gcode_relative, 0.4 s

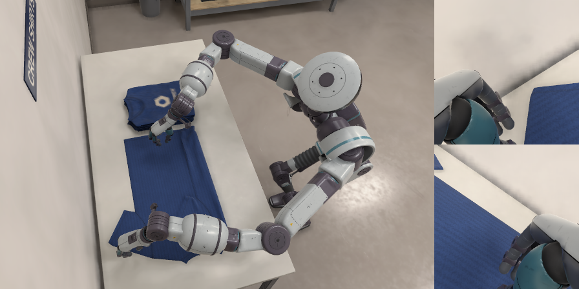R 821 -210 71, -1 0 -100, 100 1 -1, 18, tips 21 39 153, 30 77 155, 6 77 154. L 1041 292 67, 0 0 -100, -100 -1 0, 18, tips 21 -39 153, 30 -77 155, 6 -77 154. Base. Camera 926 817 1509, -21 -54 -82, -96 28 6

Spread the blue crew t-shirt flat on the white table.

T1 G91 G1 X71.2 Y-40.8 Z0.9 A0.0 B0.0 C0.0 S27.1
T1 M100 (thumb) -0.2 -2.8 0.0
T1 M100 (index) 0.0 3.7 0.0
T1 M100 (middle) 0.0 3.7 0.0
T2 G91 G1 X25.1 Y-42.9 Z1.7 A-0.1 B0.1 C-0.5 S27.2
T2 M100 (thumb) -0.2 2.8 0.0
T2 M100 (index) 0.0 -3.0 0.0
T2 M100 (middle) 0.0 -3.0 0.0
